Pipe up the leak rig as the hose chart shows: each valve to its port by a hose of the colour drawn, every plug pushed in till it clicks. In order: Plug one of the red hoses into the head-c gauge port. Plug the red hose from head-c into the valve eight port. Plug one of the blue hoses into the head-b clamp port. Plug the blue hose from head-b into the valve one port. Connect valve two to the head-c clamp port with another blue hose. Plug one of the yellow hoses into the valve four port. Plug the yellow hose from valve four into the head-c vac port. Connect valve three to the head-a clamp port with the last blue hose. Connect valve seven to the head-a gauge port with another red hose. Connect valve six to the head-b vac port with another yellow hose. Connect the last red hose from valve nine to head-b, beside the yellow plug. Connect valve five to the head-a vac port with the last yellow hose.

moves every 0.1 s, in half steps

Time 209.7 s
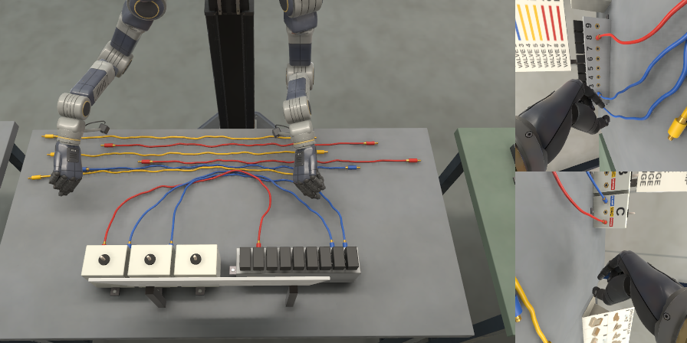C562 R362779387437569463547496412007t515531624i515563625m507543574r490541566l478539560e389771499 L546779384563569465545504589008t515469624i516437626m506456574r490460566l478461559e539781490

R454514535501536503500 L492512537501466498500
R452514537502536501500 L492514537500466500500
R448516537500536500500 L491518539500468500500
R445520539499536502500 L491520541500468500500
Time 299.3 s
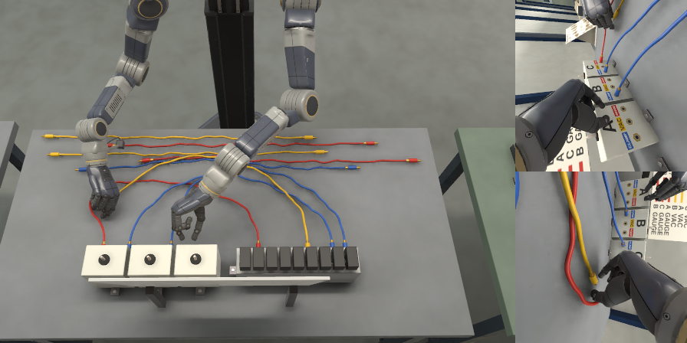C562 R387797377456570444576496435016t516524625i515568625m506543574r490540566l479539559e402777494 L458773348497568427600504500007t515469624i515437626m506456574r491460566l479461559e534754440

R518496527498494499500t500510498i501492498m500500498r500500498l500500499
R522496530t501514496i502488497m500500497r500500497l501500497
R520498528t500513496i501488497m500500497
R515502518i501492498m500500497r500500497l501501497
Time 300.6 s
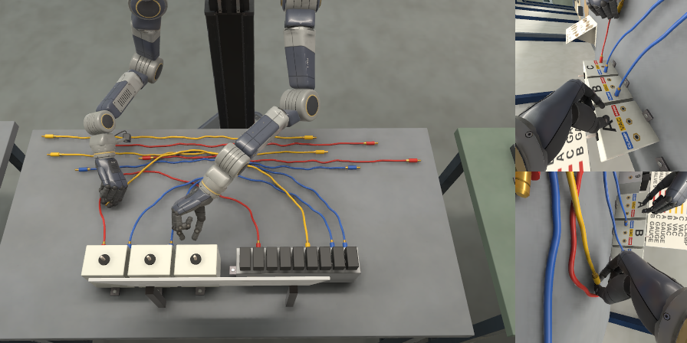C562 R392798383457569441578495437000t514537623i516557624m507543569r490541561l478540555e412780499 L458772348497568427600504500007t515469624i515437626m506456574r491460566l479461559e534754440

Rt502505499i501496499m500500497r500501498l500500498
Rt502506498i501495498m500500497
Ri501494498m500500497r500501497l501501498
Rm500500497r500501497l501501498
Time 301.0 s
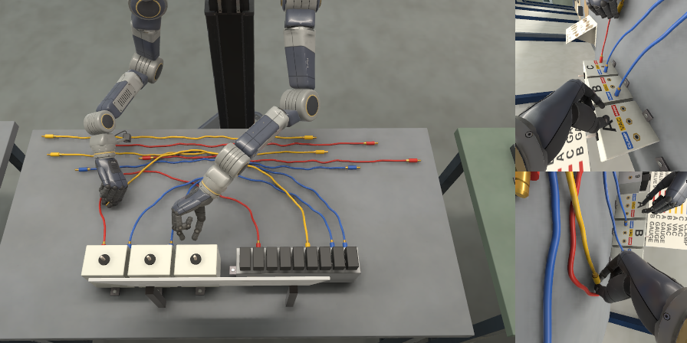C562 R392798383457569441578495437000t514539623i516556624m507544567r490542559l478541554e412780499 L458773348497568427600504500007t515469624i515437626m506456574r491460566l479461559e534754440

Ri501495499l500501498
Rm500501498r500501498
hold
Rm500501499l500500499
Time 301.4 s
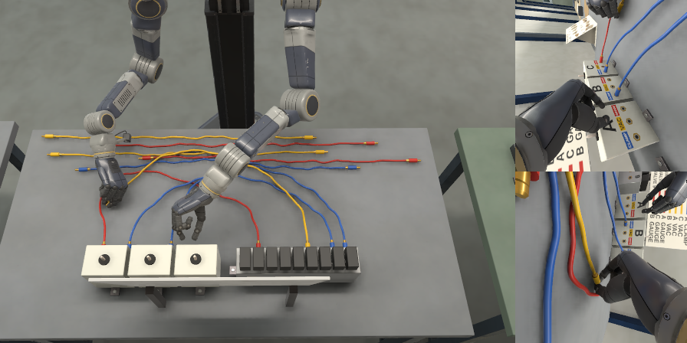C562 R392798383457569441578495437000t514539623i516556624m507544564r490543557l478542552e412780499 L458772348497568427600504500007t515469624i515437626m506456574r491460566l479461559e534754440

R500500500t501501500i500498500m500500502r500499501l501499501
R499494502t501495501i499504501m500499505r500496504l501498503
R499492502t501492501i499508501m499499509r500498508l501497506
Rt501492501i499509501r500499507l500499506
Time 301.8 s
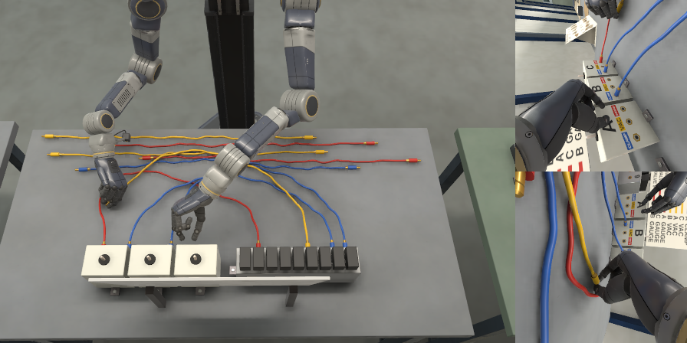C562 R392797383458569442578495437001t515535623i516559625m507544569r490540561l479539555e411780499 L457773348497568427600504500007t515469624i515437626m506456574r491460566l479461559e534754440

R501496503t500492501i499505500m500500505
Rt500493501m500500502r500500502l500500503
Rm500500502
Rm500500501r500500501
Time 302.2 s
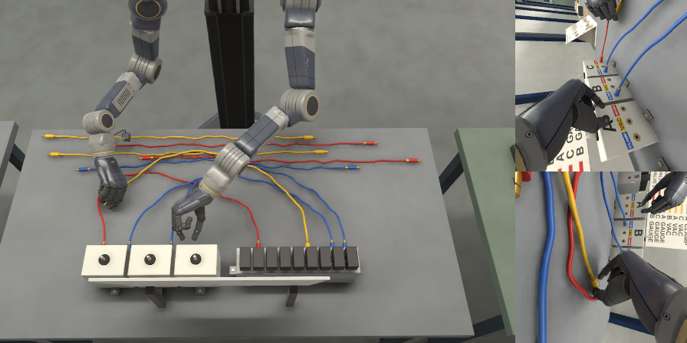C562 R392797383458569442578495437010t515529624i515564625m506544574r490540565l478539560e411779499 L458772348497568427600504500007t515469624i515437626m506456574r491460566l479461559e534754440

R499500502t501497501
hold
hold
hold
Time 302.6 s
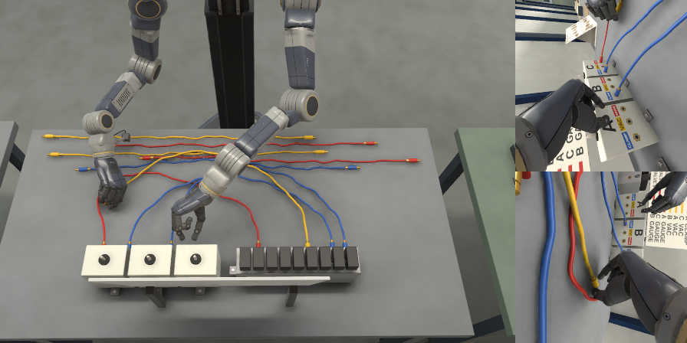C562 R392797383458569442578495437010t515528625i515564625m506544574r490540566l478539560e410779499 L458773348497568427600504500007t515469624i515437626m506456574r491460566l479461559e534754440

R496498505500496500500t501496500i500502500
R494496506500494500500
R500496513500496500500
R511496518
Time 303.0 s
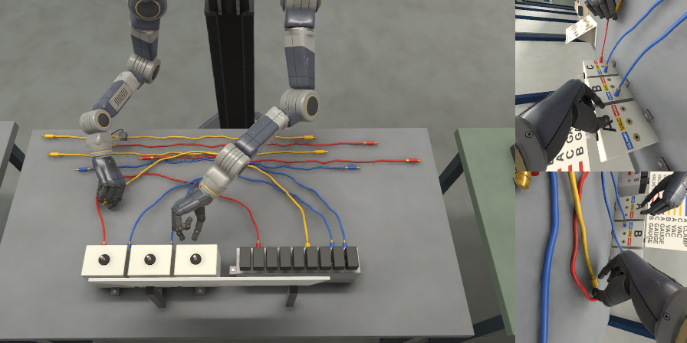C562 R391797384459570441580495440012t515528624i515565625m506544574r490540566l478539560e410779499 L458773348497568427600504500007t515469624i515437626m506456574r491460566l479461559e534754440

R519496525t501496501
R519498525
R515504520
R508510509
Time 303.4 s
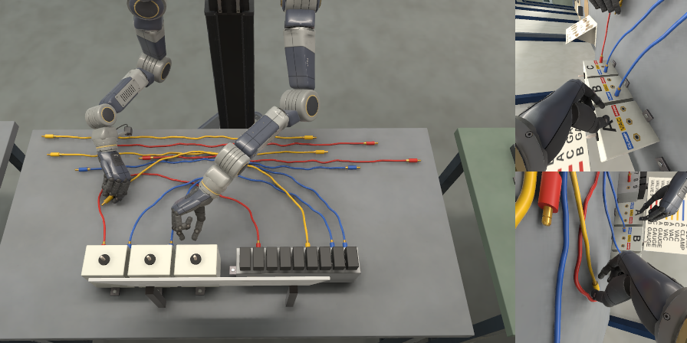C562 R394797388459570441580495440015t515525625i515566625m506544574r490540566l478539560e418781501 L458772348497568427600504500007t515469624i515437626m506456574r491460566l479461559e534754440

R503512503t501500500
R501512503t501501500
Rt503501500
R500508500t505501500
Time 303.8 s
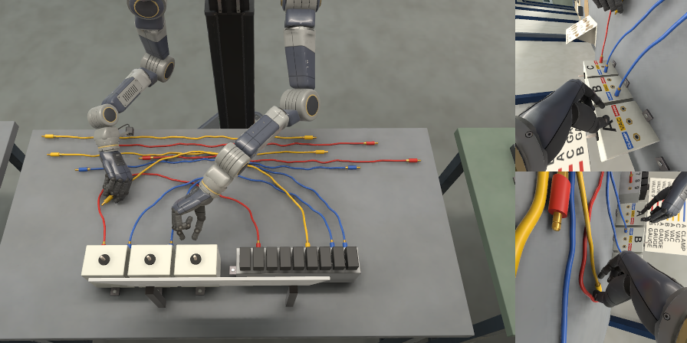C562 R395798389459569441580495440014t512525624i515566625m506544574r490540566l478539560e420781502 L458772348497568427600504500007t515469624i515437626m506456574r491460566l479461559e534754440

Rt506502500
Rt505503500
Rt504507499i501496499m500500499r500500499l501501499
Rt504511498i501492498m500500497r500500497l501500497
hold
Rm500500497r500500497l501500497
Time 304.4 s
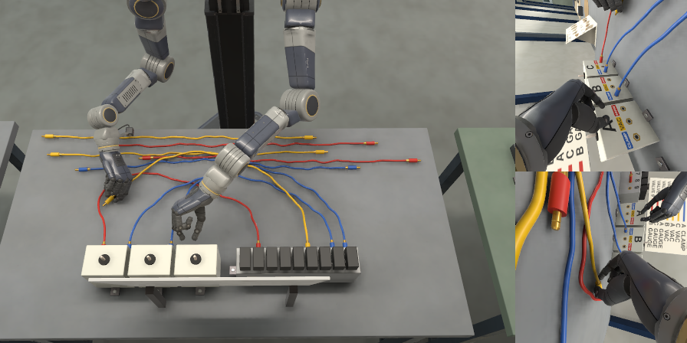C562 R395798389459569440580495440004t513534623i515562624m507544572r490540563l479539557e420781502 L458773348497568427600504500007t515469624i515437626m506456574r491460566l479461559e534754440

Rt503505499i501494499m500500497r500500497l501500497
Rm500500497
Rm500500497r500500497l500500498
Rt502503500i501494499m500500497l500500498
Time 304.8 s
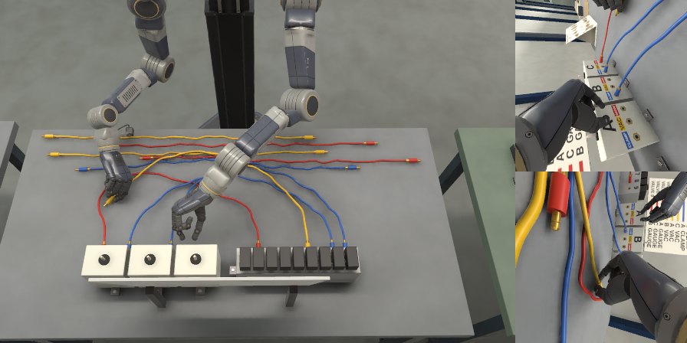C562 R395798389459569440580495440002t513536623i516561624m507544569r490540560l479539555e420781502 L458772348497568427600504500007t515469624i515437626m506456574r491460566l479461559e534754440

R499508502m500500497r500501497l500500498
R499506502t502504499i501493498m500500497l500501498
R500500500499502502500t502505499m500500497r500501498
R499490497499506504500i501492498m500500497
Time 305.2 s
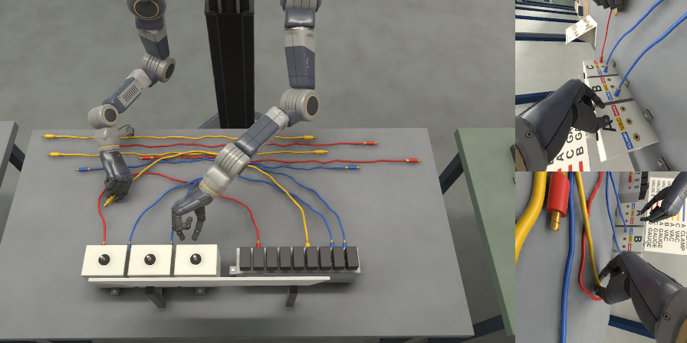C562 R395798389459569440579495439001t514536623i516560624m507544565r490541558l479540552e421781502 L458773348497568427600504500007t515469624i515437626m506456574r491460566l479461559e534754440

R499476491494512506500i501494499m500501498r499501499l500501499
R496466486491520508500t501503499i501498500
R490466480493528508500t501501500i500499500m500500502r500501500l500501501
R482470471493532508500m500499503r500500502
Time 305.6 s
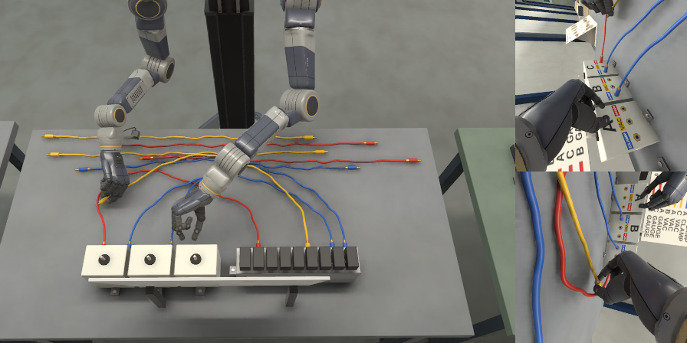C562 R392792385445563446568496427002t515535624i516560625m507544564r490542557l478541552e421781501 L458772348497568427600504500007t515469624i515437626m506456574r491460566l479461559e534754440

R470478463493532508500i500497500m500499503l500500502
R457486458496528507500t500503499i500496499
R442494458497524501500t500505499i501495499
R431504460501518498500t500507498i501494498m500501500r500500499l501500500
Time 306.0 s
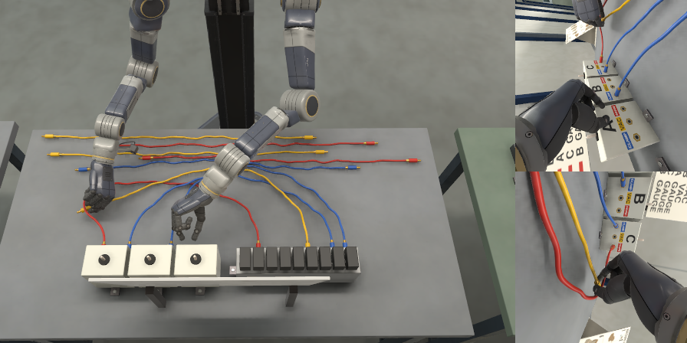C562 R383789377434560455554496416001t516535624i516559625m507544566r490542559l478541553e409779494 L458773348497568427600504500007t515469624i515437626m506456574r491460566l479461559e534754440

R430514468502508494500t500505499i501495499
R435524478503502491500t500505499i501494498m500501499l501500499e441476476
R448530491506500489500t500506499i501493498m500500498r500501499
R465532499506500489500t500506498i501491497r500501498l500501498
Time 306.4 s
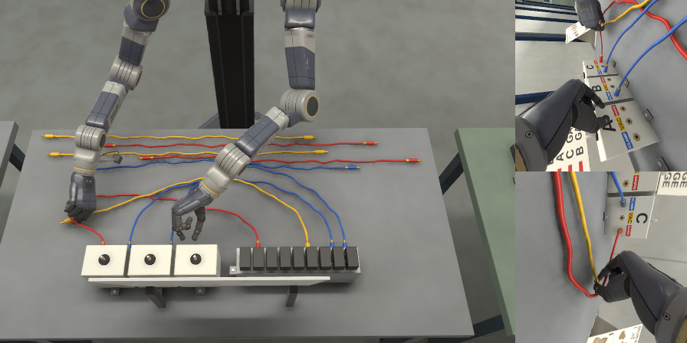C562 R370795370437566460550496414000t516539623i516561626m507545565r490542558l479541553e397774488 L458773348497568427600504500007t515469624i515437626m506456574r491460566l479461559e534755440

R476526503505500491500t500506498i501490497
R484518505504500493500m499500499
R489512507
R491508508
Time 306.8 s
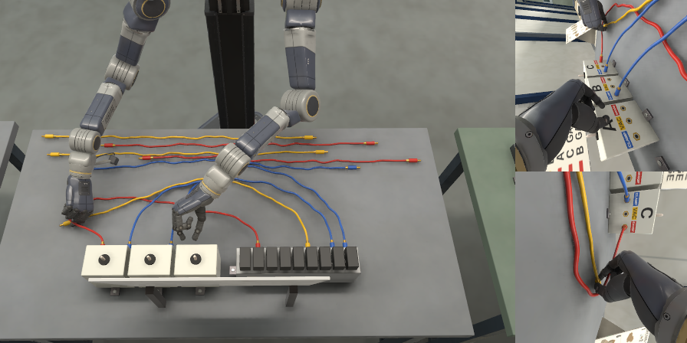C562 R368798370439569461551496414000t515540623i515562626m506545563r490542556l478542551e395773487 L458772348497568427600504500007t515469624i515437626m506456574r491460566l479461559e534755440

hold
hold
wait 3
R499500502500500500500
hold
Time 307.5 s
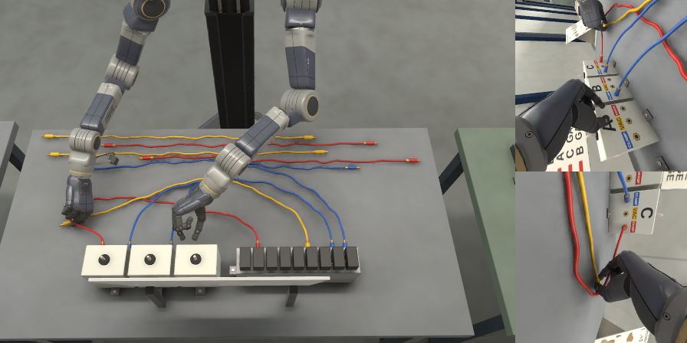C562 R368798370439569461551496414000t515540623i515562626m506544563r490542556l478542551e395773487 L458773348497568427600504500007t515469624i515437626m506456574r491460566l479461559e534755440

R497500503
hold
hold
R501498503
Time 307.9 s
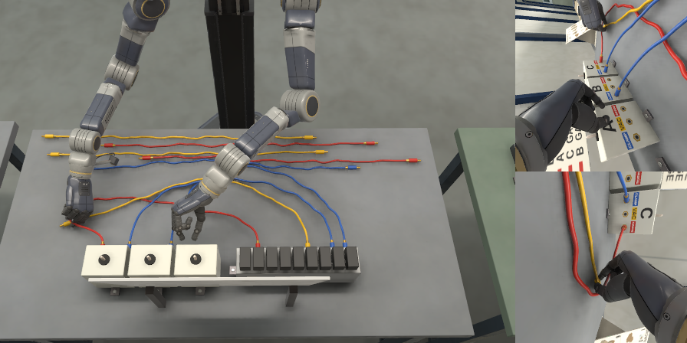C562 R368797370439569461551496414000t515540623i515562626m506544563r490542556l478542551e395773487 L458773348497568427600504500007t515469624i515437626m506456574r491460566l479461559e534755440

hold
hold
hold
R501498503
hold
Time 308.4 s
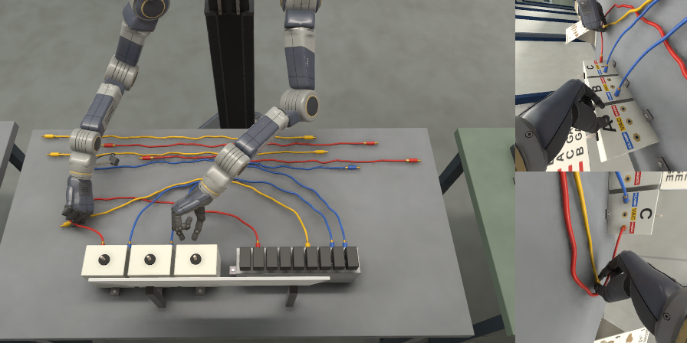C562 R369797369439569461551496414000t515539623i515561626m506544563r490542556l478542551e395773487 L458773348497568427600504500007t515469624i515437626m506456574r491460566l479461559e534755440

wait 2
Rm500501499r500501499
Rt500503499i501491497m500500501r500500501l500500501
Rt500497500i501497499m500500504r500500503l501499504
Rt500492501i500501500m500500507r500499506l501498507
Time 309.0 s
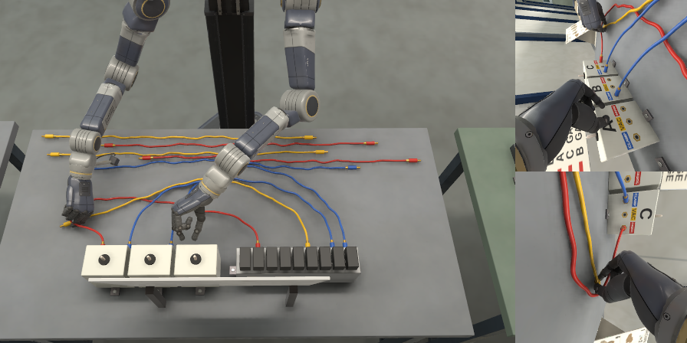C562 R369797369439569461551496414000t515538623i516561625m506544565r490542558l479541553e395773487 L458773348497568427600504500007t515469624i515437626m506456574r491460566l479461559e534755440

Rt500491501i500503500m500499509r500498508l501498507
Rt499491502i499503500
Rt499490502i499503500m500499505r500498503l500500502
Rt499488502m500500504r500500502l500500501
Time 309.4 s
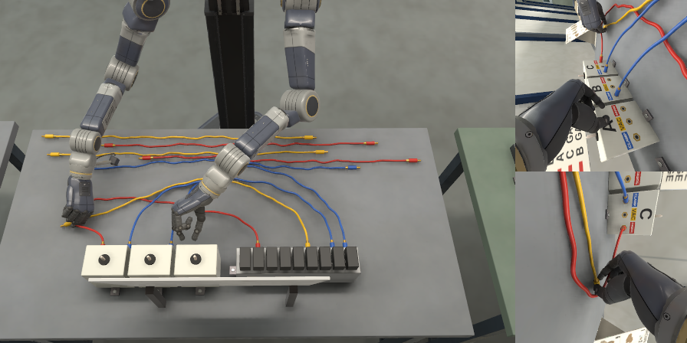C562 R369797369439569461551496414001t515536623i515562625m506542573r490540565l479540559e395773487 L458773348497568427600504500007t515469624i515437626m506456574r491460566l479461559e534755440

Rt499487502m500501503r500500501
R496494507t499486502i499503500m500502503
R487486513503500499500t499486502
R485472512t499486503
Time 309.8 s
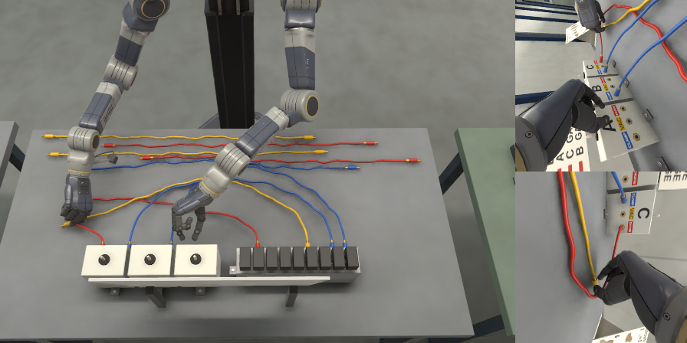C562 R368795370440570461551496414004t515535623i515563625m506544576r490540566l479540560e394773487 L458773348497568427600504500007t515469624i515437626m506456574r491460566l479461559e534755440

R489460509t499485503i499504501
R492468506500502500500t499484503m499501500
R492484506t500484503m499500499
Rt500484502m500499498
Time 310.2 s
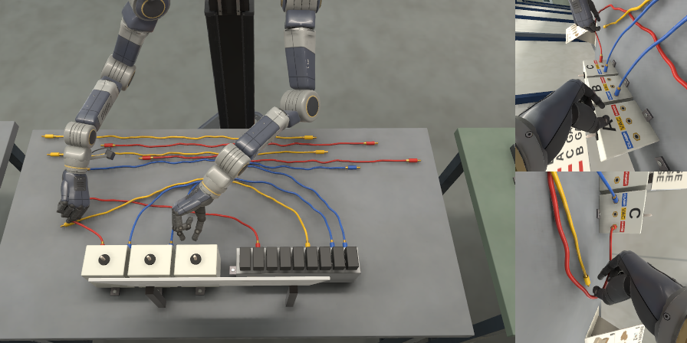C562 R368790370440570462551497414006t515532624i515563625m506544576r490540566l479540560e392771486 L458773348497568427600504500007t515469624i515437626m506456574r491460566l479461559e534755440

Rt500484502
Rt500484502
hold
Rt500483502
hold
hold
Rt499483501i499505500
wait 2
Rt499482502i498506501
Rt499484502
Rt500498500i499500500m500500499r500500499l500500499
Rt500506499i501494499m500500497r500500497l500500497
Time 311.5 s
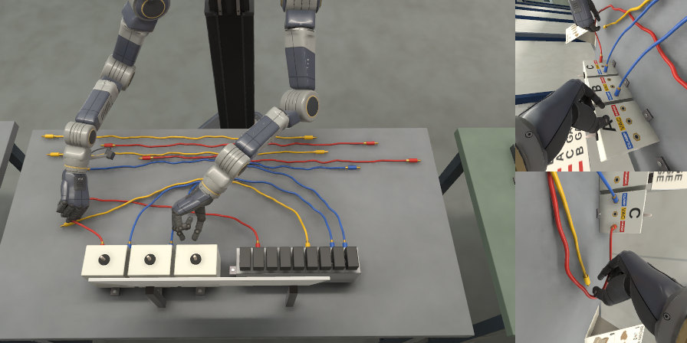C562 R368790370439570462551497414006t515532623i515563625m506544574r490540566l479540559e392771486 L458773348497568427600504500007t515469624i515437626m506456574r491460566l479461559e534755440

Rt500506498i501494498
Rt500504499m500500497r500500497
Ri500498499m500500497r500500497l501501498
Rt500497502i500500501m500500497l501501498
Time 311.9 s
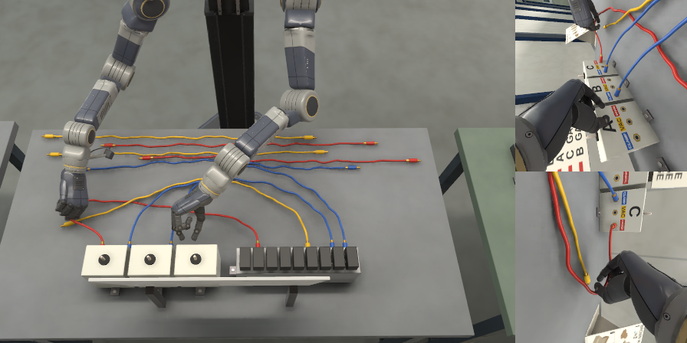C562 R367790371439570462550497414000t516540621i516558623m506544570r490540562l479540556e392771486 L457773348497568427600504500007t515469624i515437626m506456574r491460566l479461559e534755440

Rt499495502i499501501m500500497r500501497l500500498
Ri499502501
R499500504i499501500r499501500
R502504501498506499500t499495501i500502500m500500501r500500502l500500501
R505512497497512501500t499492502i499504501m500500502r500499503l501499502
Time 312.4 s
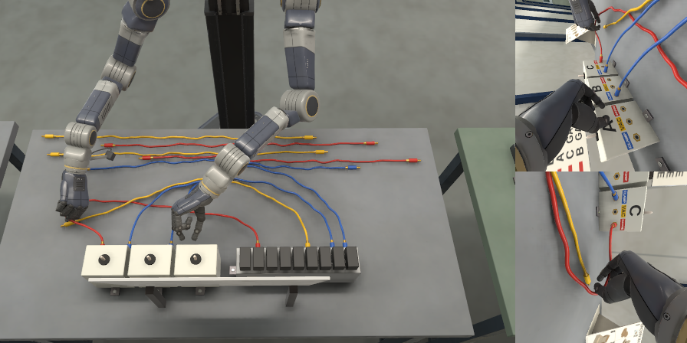C562 R367791370438569463548496412000t516539622i516558624m506544568r490541561l478540555e393772486 L458773348497568427600504500007t515469624i515437626m506456574r491460566l479461559e534755440

R508522494499516502500t499490502i499506501r500498504l501498503
R509528492497520501500t499489502i499507501m500500502l501499503
R508530496497516501500t499488502i499507501m500500502r500500502l500500502
R504526499t499488502i499507501m500500503r500500502
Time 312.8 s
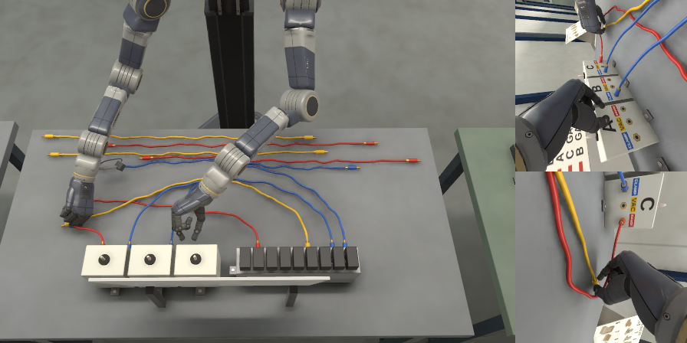C562 R368797369434568470537495407002t515535623i516562625m507543571r490540564l479539559e398774484 L458773348497568427600504500007t515469624i515437626m506456574r491460566l479461559e534755440

R502518501t500487502i499507501m499500503r500501501l500501501
R499510502t500487502i499507501m499500504r500501501
R499508504t501486503m499501504
Rt501485503i499507501m500501504
Rt502484503
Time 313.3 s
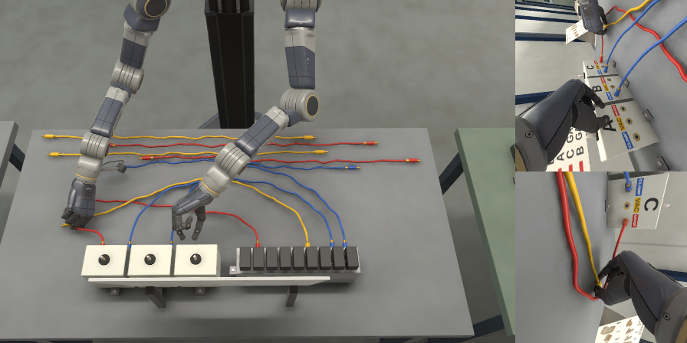C562 R368798369433568469537495407004t513534623i515564625m506543575r490540566l479539559e399774484 L458772348497568427600504500007t515469624i515437626m506456574r491460566l479461559e534755440

Rt502483503i499507501
Rt502493503i499501501m500501501
Rt502500501i500496500m500501499
Rt502503501i500495500
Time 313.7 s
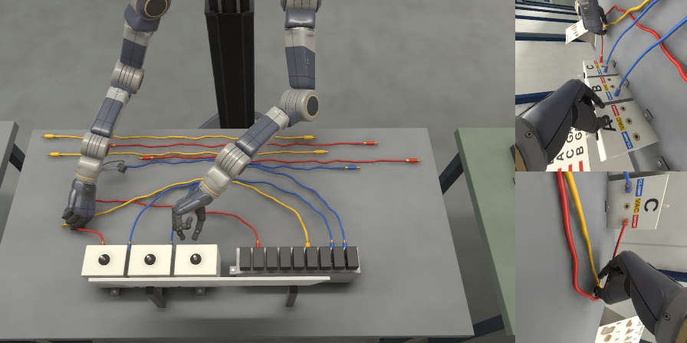C562 R369798369433568469538495407006t513533624i515565626m506543575r490541566l479539559e399774484 L458773348497568427600504500007t515469624i515437626m506456574r491460566l479461559e534755440

Rt502505500i501492499
hold
Rt502505500i501492499
Rt502501500i501495499
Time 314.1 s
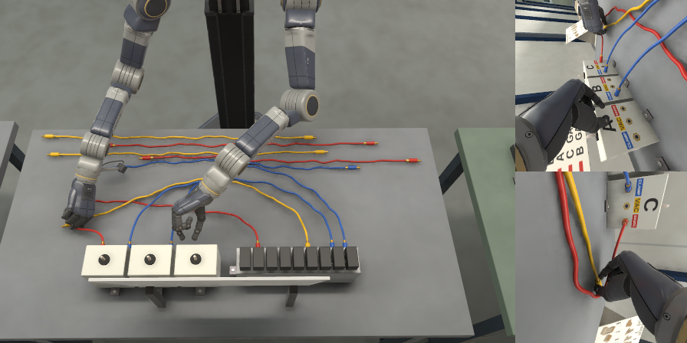C562 R369798369433568469538495407001t513537624i515562626m506544575r490541566l479539559e399774484 L458773348497568427600504500007t515469624i515437626m506456574r491460566l479461559e534754440

Rt502506498i501491497m500500498r500500499l500500499
Rt503511497i502486496m500500497r500500497l500500497
Rt503511497m500500497l501500497
R501506504502502501500m500500497r500500497
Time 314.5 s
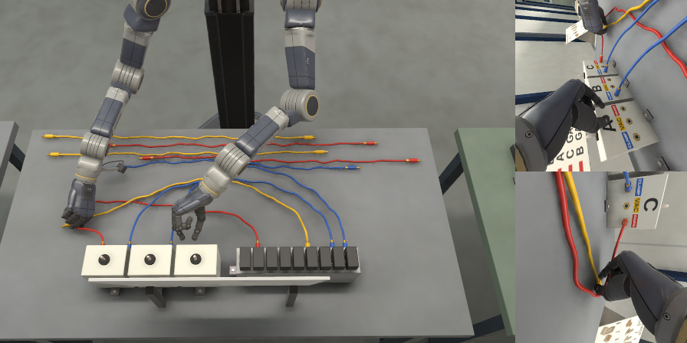C562 R368798368433568469538494408000t513538624i515561626m506544573r490541564l479539558e399774484 L458772348497568427600504500007t515469624i515437626m506456574r491460566l479461559e534754440

R504504506502504501500m500500497r500500497l501501498
R512500508
R523494512502500501500m500500497r500500497l500500498
R536492518502488501500m500500497r500500497l500500498
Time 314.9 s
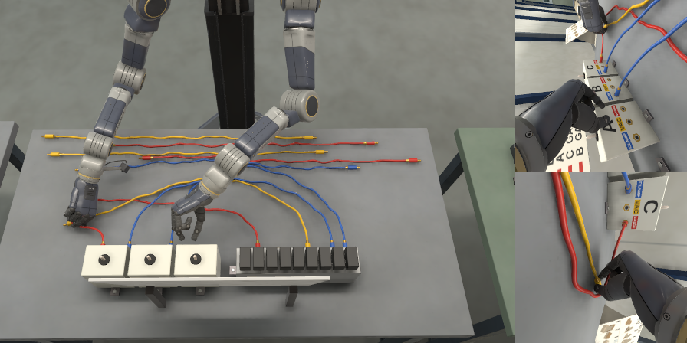C562 R371798370432567470536495407000t514538625i515560626m506544569r490540560l479540555e401775485 L457773348497568427600504500007t515469624i515437626m506456574r491460566l479461559e534755440

R543492523499474502500t502510497i502489497m500500497l500500498
R548494527499466502500t502509497i502490497m500500497r499501498l500501498
R552494528499464502500t501508497i501491497m500500497
R550496527500464500500t501509497i501490497r499502499e496500532
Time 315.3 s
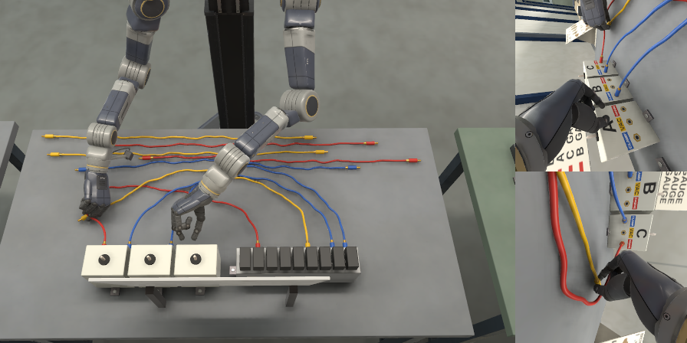C562 R381797374440566456556496417000t514537625i516560626m507544565r490541558l479541552e404777493 L457772348497568427600504500007t515469624i515437626m506456574r491460566l479461559e534755440

R544498525500464500500t502511497i502489497
R535498522500466500500
R527498520501466498500m500500499r500501499l500501499
R522500518501464498500i501488496
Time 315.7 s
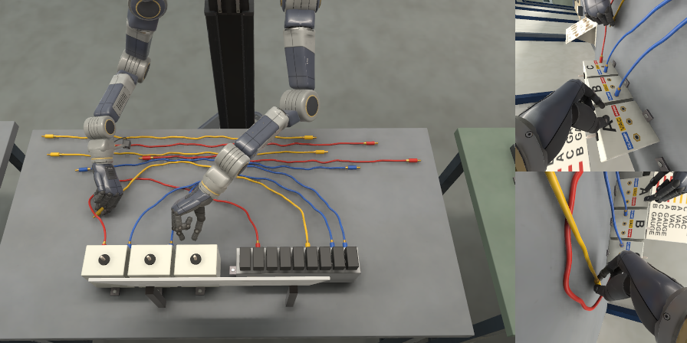C562 R389796378453566442576496435000t514537625i517559626m507544564r490542557l478541552e401777498 L458773348497568427600504500007t515469624i515437626m506456574r491460566l479461559e534754440

R518500516500464500500t502512496m500501499
R517500518502464501500t502511496i501489496
R519500519502464501500t502510497i502490497
R523500520500464500500t502507498i501493498m500499501r500500501l501499501
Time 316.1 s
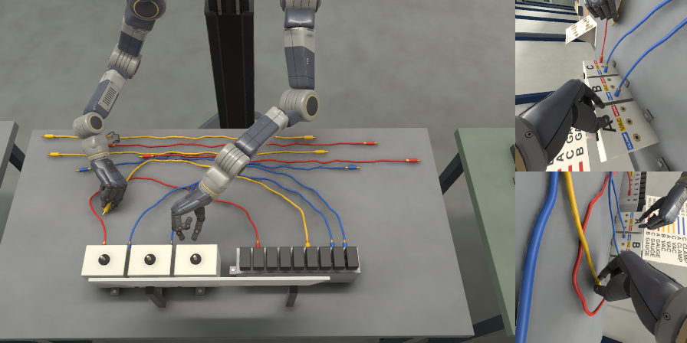C562 R394797381471567432590496457001t514537625i516559626m507545563r490543556l478542551e395773500 L457773348497568427600504500007t515469624i515437626m506456574r491460566l479461559e534754440

R522500522501466498500i501494498m500499503r500499502l501499502e471484499
R521502520501472498500m500499503r500499503e473486497
R518504516502478501500m500500503l500499502e482490496
R513504511503488499500
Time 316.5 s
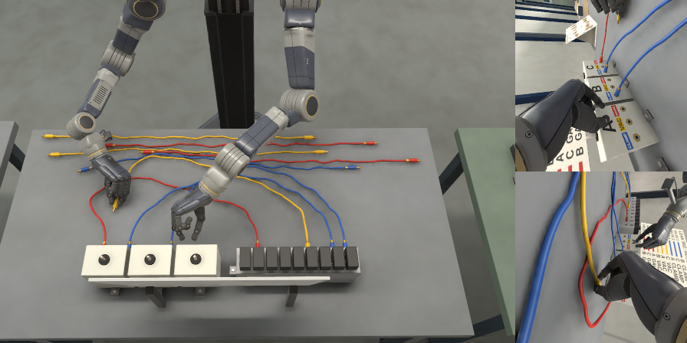C562 R398798385486567427597496478000t514536625i516559626m507544566r490542559l479541553e390771501 L457773348497568427600504500007t515469624i515437626m506456574r491460566l479461559e534755440

R508502507503496499500
hold
Rt502508498i501492498
Rt502509498i501491498
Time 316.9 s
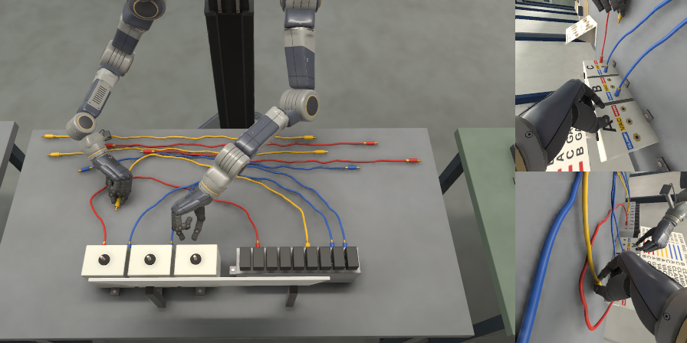C562 R399798386488568428598495479000t514536625i516559626m507544567r490542560l478540554e390771500 L458773348497568427600504500007t515469624i515437626m506456574r491460566l479461559e534754440

Rt502510497i501490497m500500499r500500499l501500499
Rt502511497m500500498l501501499
Rt503512496i502489496m500500497r500501498l500501498
Rr500501498
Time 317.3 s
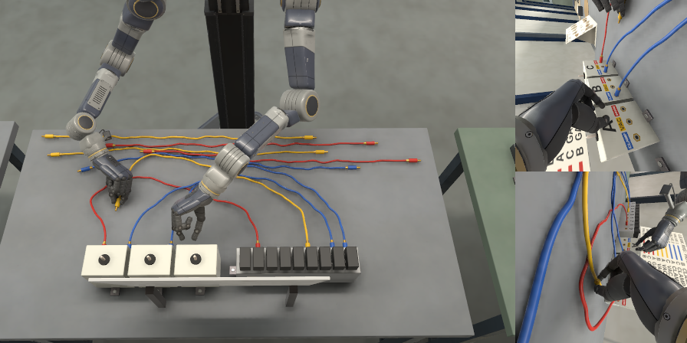C562 R399798386488568428598495479000t513537625i516559626m507544565r490542559l479541553e390771500 L458773348497568427600504500007t515469624i515437626m506456574r491460566l479461559e534754440

Rm500500498r500501498l500501498
Rt503512496r500501498
hold
hold
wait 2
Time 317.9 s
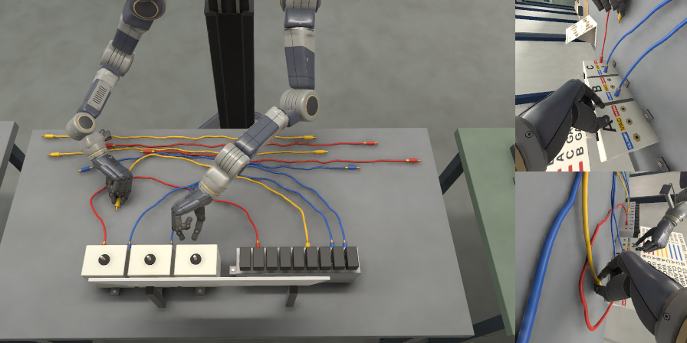C562 R399798386488568428598495479000t513537625i516559626m507545564r490543556l478542551e390771500 L458773348497568427600504500007t515469624i515437626m506456574r491460566l479461559e534754440

hold
R501492503497502501500
R499482502493504502500
R497468501488512504500t502511497i501490497m500501499
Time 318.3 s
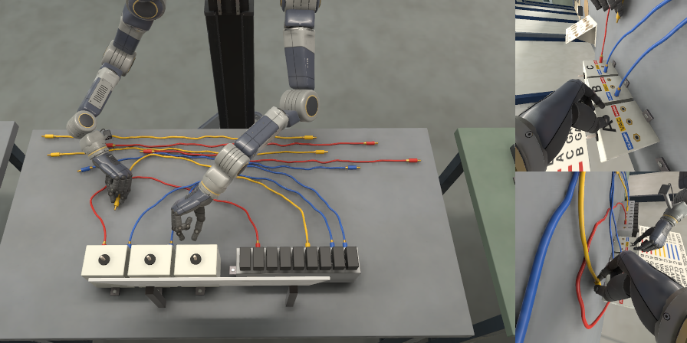C562 R399795385486565426597496477000t513537625i516559626m507545564r490543556l478542551e391772501 L457773348497568427600504500007t515469624i515437626m506456574r491460566l479461559e534754440

R498460499485520506500t502508498i501493498m499500500r500500501l500500501
R497460497485528506500t502507498i501494498m500500502r500499502l501499502
R492464493486532504500m500499503r500499503
R487468487488534504500m500499503l501499502
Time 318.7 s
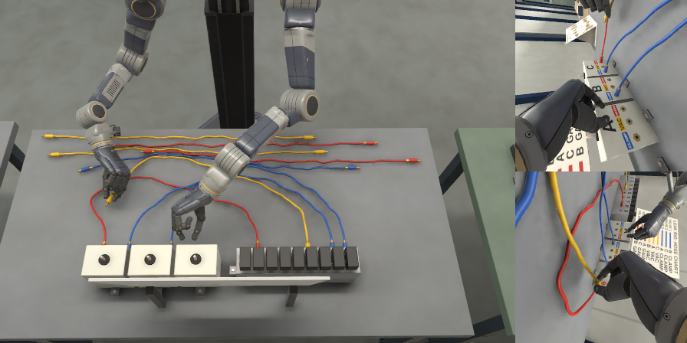C562 R396787384467557424590496458000t514537625i516560626m507544565r490542559l479541553e400776505 L458773348497568427600504500007t515469624i515437626m506456574r491460566l479461559e534754440

R484474484490536505500m500499503r500499502l500499502
R481480481492538504500
R478484478494538504500
R473490474497536503500t501508498i500492498
